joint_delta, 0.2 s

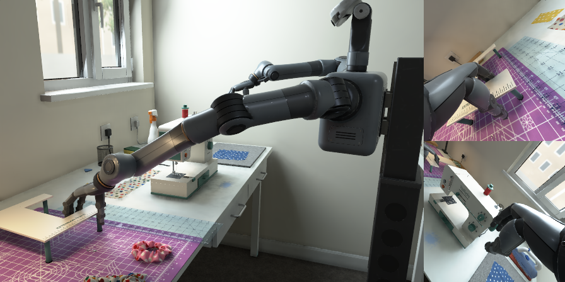R joints 70 98 -66 123 88 -38 20, 588 -250 332, 16 8 -98, 86 48 18, 39, tips 17 19 124, 26 74 125, 6 75 125, -13 40 67. L joints 67 62 -102 51 100 -14 17, 717 538 71, 12 4 -99, -98 -14 -13, 83, tips 17 0 125, 28 -99 126, 6 -102 125, -17 -100 120. Torso joints 651. Base. Camera -90 1225 549, 47 -85 -23, -88 -48 1

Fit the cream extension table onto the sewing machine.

R500499500500499500500501t500500500i500500500m500500500r500500500 L505529515539515446467490t500494501i500505501m500501500r500504501 B500500500
